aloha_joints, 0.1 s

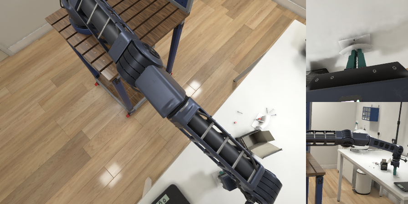R joints -76 82 38 28 -39 76 -152, 244 945 24, 0 0 -100, 91 -42 0, 6. Camera 394 648 719, -23 -21 -95, -69 72 1
[-1.328, 1.439, 0.663, 0.482, -0.684, 1.320, -2.653, 0.05]

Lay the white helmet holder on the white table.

[-1.326, 1.439, 0.662, 0.489, -0.685, 1.314, -2.650, 0.00]
